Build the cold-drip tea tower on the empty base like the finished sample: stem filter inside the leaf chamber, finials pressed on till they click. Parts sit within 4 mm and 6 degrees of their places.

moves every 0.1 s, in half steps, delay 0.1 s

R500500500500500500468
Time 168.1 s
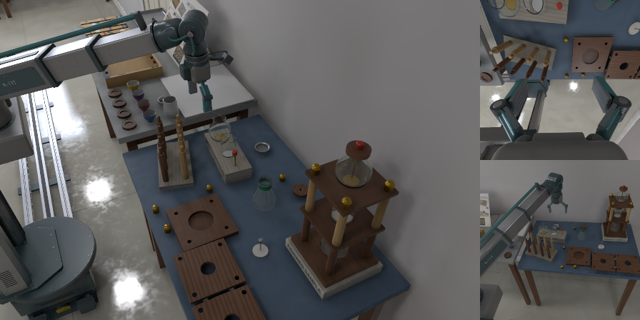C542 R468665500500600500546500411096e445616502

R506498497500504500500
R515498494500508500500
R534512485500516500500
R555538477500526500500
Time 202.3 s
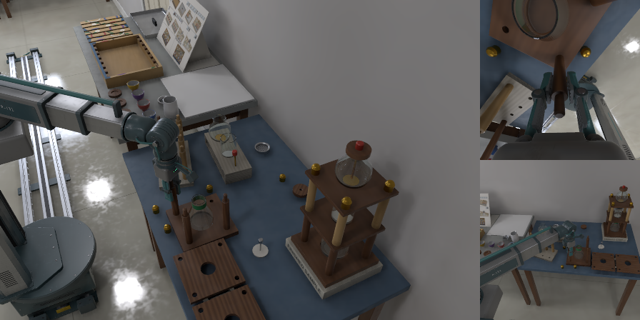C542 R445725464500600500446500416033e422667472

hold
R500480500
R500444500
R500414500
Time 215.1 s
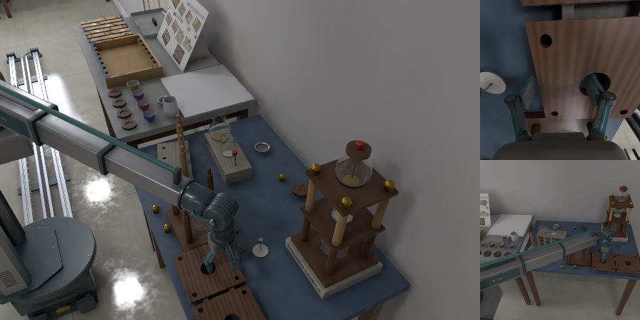C542 R486747415500600500409500459067e464688427

hold
hold
hold
R500486500
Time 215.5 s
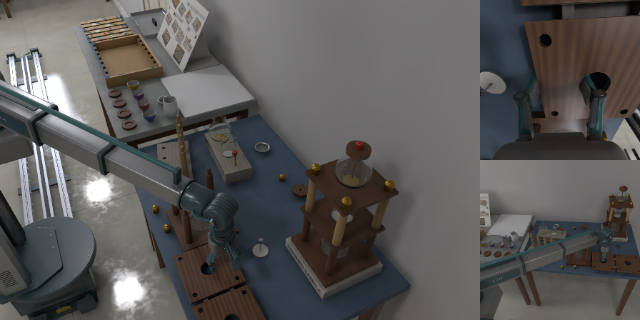C542 R486747415501600500409500459061e464688427

R500460500500500500490
R500426502
R500396502
R501378504
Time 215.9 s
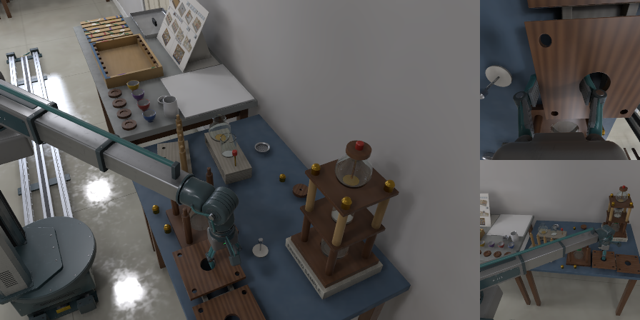C542 R486738416501600500409501459061e463679427

R503370506
R502370514
R502374526
R499388547500498502500
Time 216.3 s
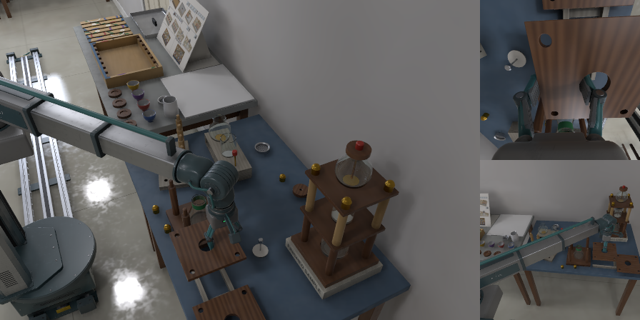C542 R486716418501600500409501459061e464659429

R495408572
R487434597
R479456615
R474474623500498500500
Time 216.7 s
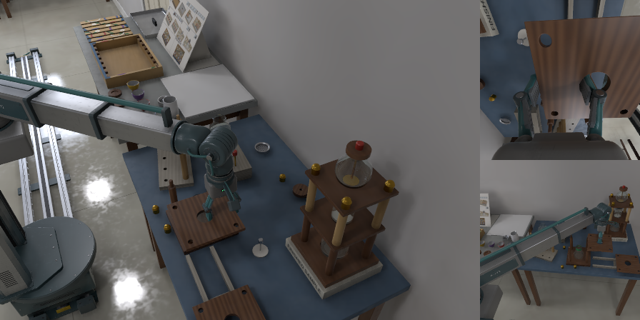C542 R485703432500600500409500458061e462648442

R471486628
R469498624
R469506616
R474518593500498500500
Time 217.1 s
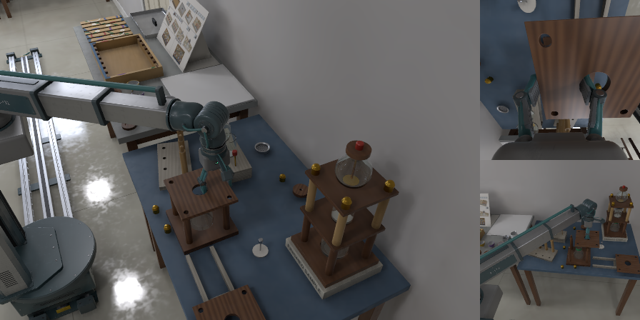C542 R479701453500600500409500458061e456647461

R484534565
R491536536
hold
R499508504
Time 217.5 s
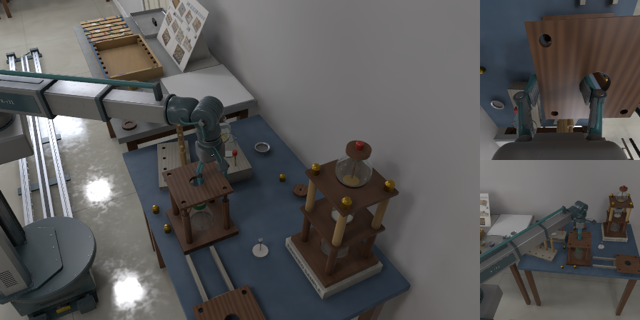C542 R477706461500600500410500457061e453651469

hold
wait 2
R500510500
R500522500500502502500
R500536500
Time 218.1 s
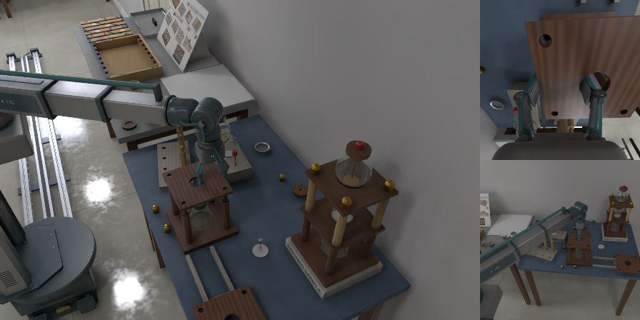C542 R477708462501600500410500457061e453653469

R500544500
R500544500
R500536500
R500522500
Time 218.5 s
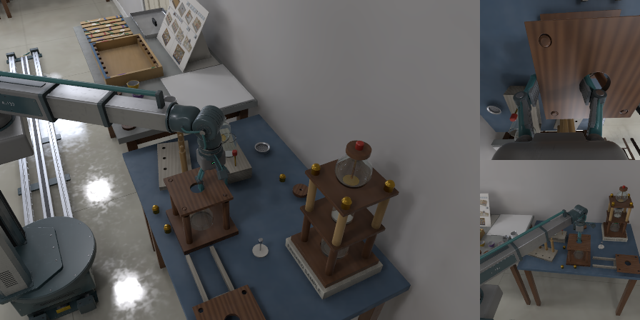C542 R477715462500600500409500458061e453659469

hold
hold
hold
hold
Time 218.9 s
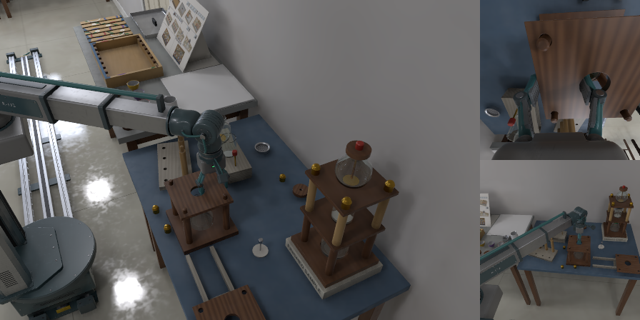C542 R477717462500600500409500458061e453660469

R500502500500500500515
hold
hold
R500502500
hold
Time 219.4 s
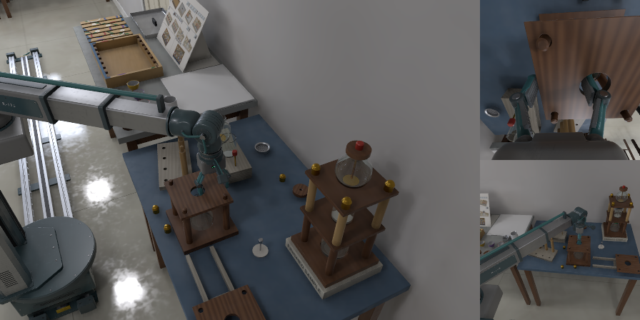C542 R477717462500600500409500458076e453661469

hold
R500498500
R502478500
R503454495
R517444481
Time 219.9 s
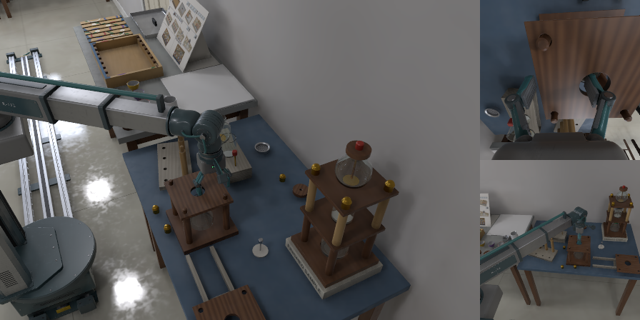C542 R477715462500600500409500458076e453658469

R535452464
R558468443
R578482427
R589502420
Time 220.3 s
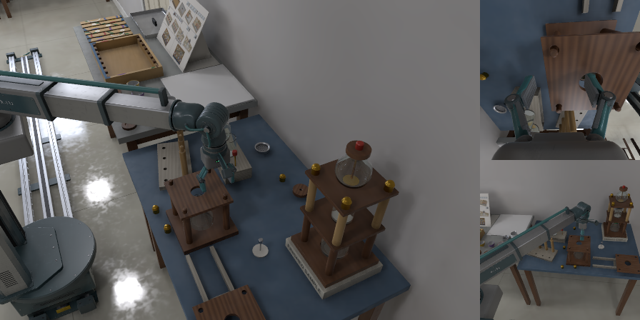C542 R484707455500600500409500458076e462652461

R593524419
R589548422
R582568429
R574580432
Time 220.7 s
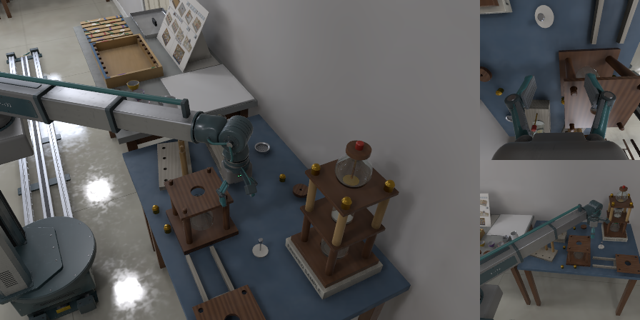C542 R499712442500600500409500458076e477657449

R567588437
R555586449500500500500
R543578463
R525554478
